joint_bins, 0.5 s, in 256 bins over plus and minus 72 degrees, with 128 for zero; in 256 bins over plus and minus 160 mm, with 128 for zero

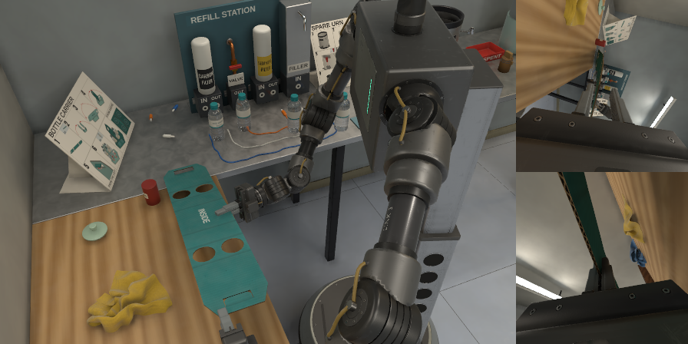R joints 20 11 -79 70 44 9 -39, 529 28 128, 83 56 7, -11 29 -95, 2. L joints 53 67 -111 67 40 64 -12, 481 440 225, 34 -92 -22, 8 -20 98, 30. Torso joints 929. Base. Camera 358 988 1144, 4 -75 -66, -100 0 -5

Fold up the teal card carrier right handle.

128 128 128 128 128 128 128 0 132 123 124 133 124 119 123 0 128 128 128 128
